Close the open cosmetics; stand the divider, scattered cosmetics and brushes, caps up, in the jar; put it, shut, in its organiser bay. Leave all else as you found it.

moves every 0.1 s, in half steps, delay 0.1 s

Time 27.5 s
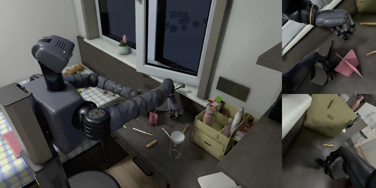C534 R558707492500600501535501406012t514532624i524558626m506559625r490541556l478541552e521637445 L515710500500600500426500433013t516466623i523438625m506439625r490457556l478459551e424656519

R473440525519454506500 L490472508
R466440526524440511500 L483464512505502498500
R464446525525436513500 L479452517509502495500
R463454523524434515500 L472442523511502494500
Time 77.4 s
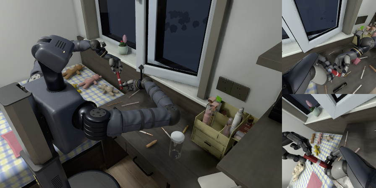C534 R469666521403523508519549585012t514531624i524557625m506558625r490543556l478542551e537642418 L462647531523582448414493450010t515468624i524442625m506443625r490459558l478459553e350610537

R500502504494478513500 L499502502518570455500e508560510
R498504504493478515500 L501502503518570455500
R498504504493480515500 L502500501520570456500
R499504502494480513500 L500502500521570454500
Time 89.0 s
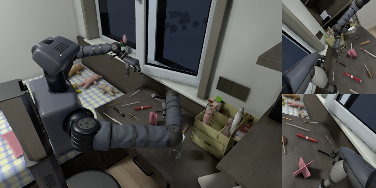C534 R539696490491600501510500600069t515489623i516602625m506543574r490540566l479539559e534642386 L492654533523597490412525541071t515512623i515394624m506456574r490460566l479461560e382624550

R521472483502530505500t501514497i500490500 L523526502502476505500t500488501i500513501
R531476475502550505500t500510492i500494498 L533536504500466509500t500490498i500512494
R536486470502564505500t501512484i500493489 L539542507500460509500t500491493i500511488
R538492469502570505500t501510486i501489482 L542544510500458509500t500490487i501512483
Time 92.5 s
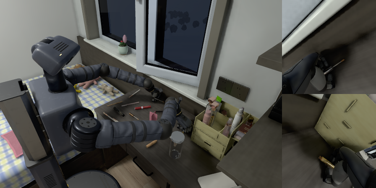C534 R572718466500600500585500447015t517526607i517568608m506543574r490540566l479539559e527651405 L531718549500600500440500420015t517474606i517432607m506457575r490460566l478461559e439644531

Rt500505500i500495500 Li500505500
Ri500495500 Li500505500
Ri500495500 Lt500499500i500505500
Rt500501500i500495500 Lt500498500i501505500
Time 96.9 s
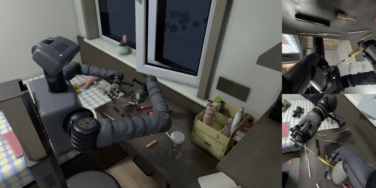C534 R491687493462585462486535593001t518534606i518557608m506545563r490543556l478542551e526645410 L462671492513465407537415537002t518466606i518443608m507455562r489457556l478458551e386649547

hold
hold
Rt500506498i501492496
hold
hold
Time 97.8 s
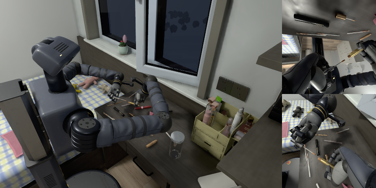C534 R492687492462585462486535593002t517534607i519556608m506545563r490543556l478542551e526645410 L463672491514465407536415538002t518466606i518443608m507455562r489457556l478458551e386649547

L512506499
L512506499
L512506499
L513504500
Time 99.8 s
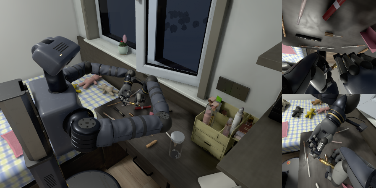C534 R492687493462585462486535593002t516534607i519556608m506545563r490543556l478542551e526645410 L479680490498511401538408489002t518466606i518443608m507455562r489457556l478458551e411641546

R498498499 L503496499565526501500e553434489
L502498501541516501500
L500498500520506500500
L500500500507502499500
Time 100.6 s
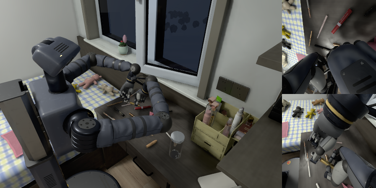C534 R492687492462585463486535593002t517534607i519556608m506545563r490543556l478542551e526645410 L479681491482552416533423446002t517466606i518443608m507455562r489457556l478458551e419631544

Lt501509513i498487515m499503522r500501501l500500501
Lt499529518i499467518m498485550r501502503l501501503
Lt499538513i505457510m499452556r500502506
R500500500 Lt500532504i506471501m499437537r500501505l500501504
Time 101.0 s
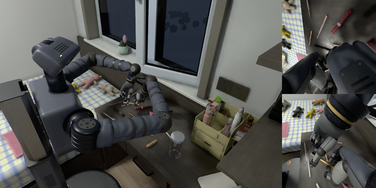C534 R491687492462585462486535593002t518534607i519556608m506545563r490543556l478542551e526645410 L479681491482552416532423446035t517485623i517418627m505452602r490458558l478459553e419631544

Lt498518499i506487498m502453512l500501503
Lt498509498i503494498m502478500r500500502l501502504
Lm501494499r500500502
Lr500500502l501501502
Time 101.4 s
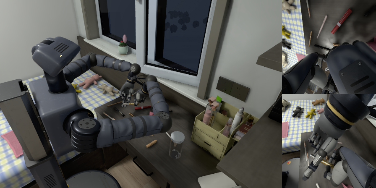C534 R491687493462585462486535593002t519534607i519556608m506545563r490543556l478542551e526645410 L479681491482551416533423446096t515511623i524396625m506394626r490459563l479461557e419631544

Lr500500502l500500502
Lr500500502
Ll500499501
Lr500501501
hold
Rt499507497
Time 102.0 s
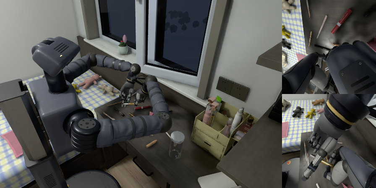C534 R491687493462585462486535593002t519534607i519556608m506545563r490543556l478542551e526645410 L479681491482551416533423446096t515512623i524395624m506394625r490460566l479461560e419631544

hold
hold
hold
hold
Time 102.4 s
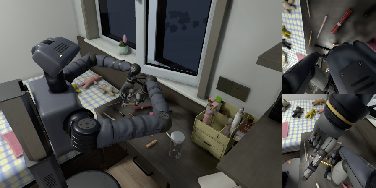C534 R491687493462585462486535593002t517534607i519556608m506545563r490543556l478542551e526645410 L479681491482551416533423446096t515512623i524395624m506394625r490460566l479461560e419631544

hold
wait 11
R503492503503508503500 L502492510t500496501i500503501m500501500
R507482508507520508500 L504486520t500485502i500515502m500510500
R511474509512532512500 L505476528502500501500t500483501i500516501m500512500
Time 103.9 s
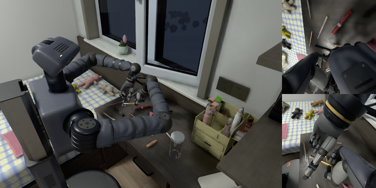C534 R492686493459585466490533594002t517534607i519556608m506545563r490543556l478542551e527645409 L479680492482551416533423446096t515509623i524397625m506395625r490460566l479461560e419631544

R511472509518542515500 L505464533505498502500t500487500i500512500m500511500
R512470508524552515500e521506435 L502442538515490505500t500489500i500510500m500512500
R512468508526558514500e519506429 L501424540525480507500t500486500i500512500m500512500e496434498
R510468507527560512500 L501410540531470510500t500485500i500511500m500512500e495404491
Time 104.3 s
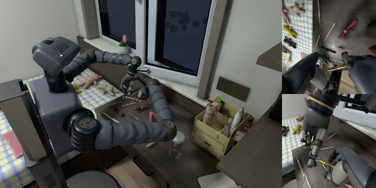C534 R494680497444582495521519596002t517534607i519556608m506545563r490543556l478542551e530647399 L480670500485558420538428442062t515491624i524415626m506411626r490460566l479461560e419626544

R507470508528558511500 L501406540531462510500t500488500i500511500m500512500e490388482
R506472507529554509500 L506410540526454505500t500496500i500506500m500512500e485400480
R505474509527552508500 L511420538522450501500t500498500i500506500m500505500e482422481
R504472511529554504500 L516436533515448496500t500498500m500506500e478440486
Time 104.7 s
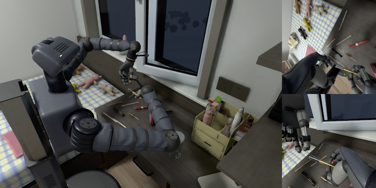C534 R496673500445575537558503581002t517534607i519556608m506545563r490543556l478542551e532649386 L482651510505573432560443443036t515478625i524428626m506427626r490460566l479461560e416604541

R504472511528554502500e477564503 L516454527511450490500t500497499i500503499m500502499e475462493
R503472512526548501500e474564519 L515474520508460488500t500498500i500501500m500503500e478482499
R505476513522540499500 L515490511505472489500t500497499i500502499m500502499
R504480511516530499500 L516502503503482493500t500501500i500499500m501500500
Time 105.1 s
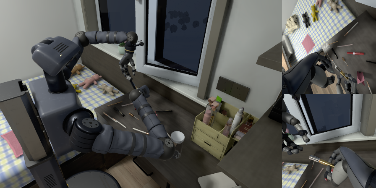C534 R497666503464563568584490554002t517534607i519556608m506545563r490543556l478542551e528661386 L486643515532577444572442461030t515475624i524431625m506430625r490460566l479461560e411595539

R503484508510520498500 L515508496502490496500t500501500m501500500
R503492503505512498500 L509508495501496498500i500499501m500500501
Rt502507497i501493496
L500500500
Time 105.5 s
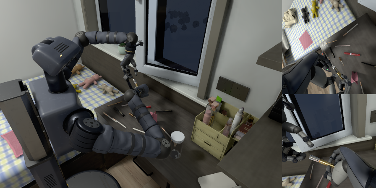C534 R498664505474559577590485541002t517534607i519556608m506545563r490543556l478542551e525666391 L489644515538577448573441466030t515476624i524430626m506430626r490460566l479461560e411595539

hold
R500500500
hold
hold
L495488506
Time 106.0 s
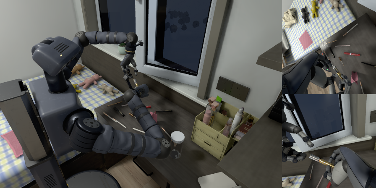C534 R498664505474559577590486541002t518534607i519556608m506545563r490543556l478542551e525666391 L489644515538577448573441466030t515476624i524431626m506431626r490460566l479461560e411595539

R500500500501500498500 L489478515499500497500
L483480527489500491500
L482492534478504486500
L489522528468506483500
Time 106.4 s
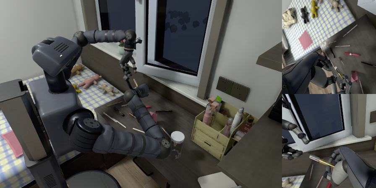C534 R498664505475559577590485541002t518534607i519556608m506545563r490543556l478542551e525666391 L487640518540574445571437468030t515476624i524431626m506431626r490460566l479461560e407595541

L498548514467506485500
L506548496476504489500
L510532487489502495500
R499498497 L506514487496502498500
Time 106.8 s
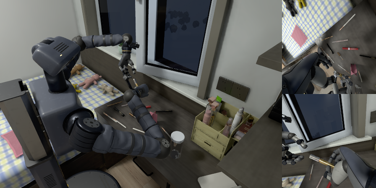C534 R498664505475559577590485541002t518534607i519556608m506545563r490543556l478542551e525667391 L487647521544555430563425480030t515476624i524431626m506431626r490460566l479461560e402605546

hold
hold
L499502502
hold
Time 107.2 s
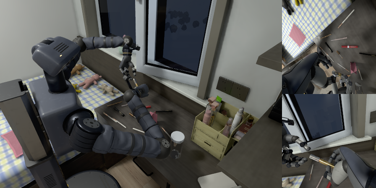C534 R498664505475559577590485541002t518534607i519556608m506545563r490543556l478542551e525667391 L487649520544554428562424481030t515476624i524431626m506431626r490460566l479461560e402607546

hold
hold
L506504492e508492497
L512510483501500503500
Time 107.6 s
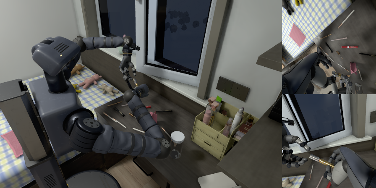C534 R498664505475559577590485541002t518534607i519556608m506545563r490543556l478542551e525667391 L488649520544554428562424481030t515476624i524431626m506431626r490460566l479461560e402607546

L516512479
L513512482
L507506490
hold
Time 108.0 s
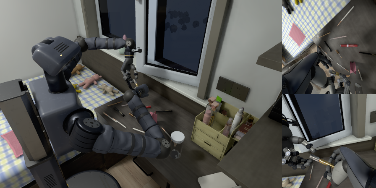C534 R498664505475559577590485541002t518534607i519556608m506545563r490543556l478542551e524666391 L490652516543555429563425480030t515476624i524431626m506431626r490460566l479461560e405606545

hold
Lt500497500i500506499m500505499
Lt500496500m500506499
Li500506500m500506500
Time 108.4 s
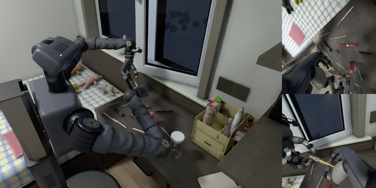C534 R498664505475559577590485541002t518534607i519556608m506545563r490543556l478542551e525666391 L491652516543555429563425480026t515474624i524434625m506433625r490460566l479461560e406606545

Lt500496500i500504500m500505500
Li500504500m500505500
Lt500497500i500505500m500505500
Lt500496500i500504500m500505500
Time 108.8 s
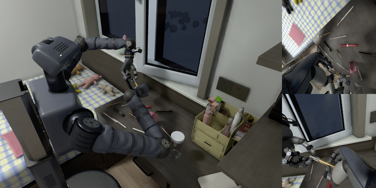C534 R498664505475559577590485541002t518534607i519556608m506545563r490543556l478542551e525666391 L491652516544555429563425480015t515470624i524440625m506440625r490460566l479461560e406606545

Lt500496500i500505500m500505500
Lt500496500i500505500m500505500
Lt500501500i500505500m500505500
Lt500498499i499501499m500501499
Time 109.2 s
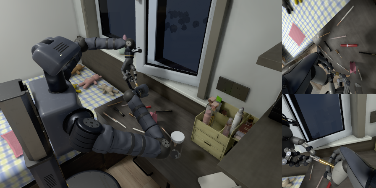C534 R498664505475559577590485541002t518534607i519556608m506545563r490543556l478542551e525666391 L491652516543555429563425480007t515468625i524445626m506445626r490460566l479461560e406606545

Lt500492498i499501499m500502498r500499498l500500499
Lt501490497i499501499r500500497l501500497
Lt501492498m500503499r500500497
Li499504499r500500497l501500497
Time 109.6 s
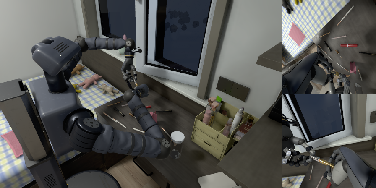C534 R498664505475559577590485541002t518534607i519556608m506545563r490543556l478542551e525666391 L491652516544555429563425480006t515466624i524445625m507445625r490460564l479461558e406606545

Lm499504498r500500497
Lr500500497l500500498
L500500500501502498500
R500500500499498502500 L500500500506508492500r500499498l500499498
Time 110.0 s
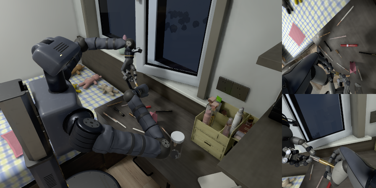C534 R498664505475559577590485541002t518534607i519556608m506545563r490543556l478542551e525666391 L491652516543555429563425480006t515466624i523445626m506446625r490460560l479461555e406606545

R500500500497496507500 L500500500513514482500
R500500500492490514500 L499498497520526465500
R500500500488486517500 L499498497529538450500t500494499r500499499l500499499
R502500501486484520500 L498500499535544443500
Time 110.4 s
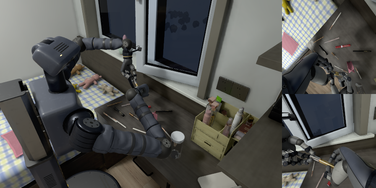C534 R498664505466560573588493547002t518534607i519556608m506545563r490543556l478542551e525665390 L491652515543555428542417462006t516466624i523445626m506446625r490459559l479460553e402606546

R502500501486484520500 L498500499535544443500e439516509
R500500500488484521500 L498502499535544443500t499493498r499499499
R500498500488484521500e512472497 L498500499535544443500
R502500501486482520500 L498500499535542443500
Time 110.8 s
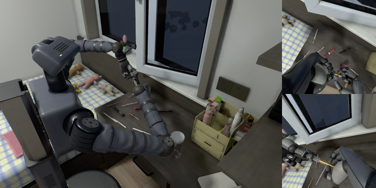C534 R497664505448559562582512557002t518534607i519556608m506545563r490543556l478542551e528660389 L490652515543555428488425435006t515466624i523445626m506446625r490458558l478459553e389610548

R502500501486482520500 L498500499535542443500
R500500500486484522500 L498502499535544443500e444534499
R500500500487484523500 L498502499533544442500
R500500500488484521500 L498502499532542444500
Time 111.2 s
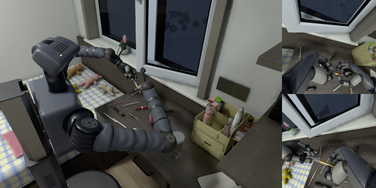C534 R497664504432555548570530564002t518534607i519556608m506545563r490543556l478542551e530655390 L490652515543555429439460432006t515466624i523445626m506446625r490458558l478459553e376618549

R500500500487486518500 L500502500531540446500
R502500501488486517500 L500500500529536451500
R500500500491488516500e497500512 L500500500526532457500e487544499
R500500500491488516500 L500502500524532461500e493560497
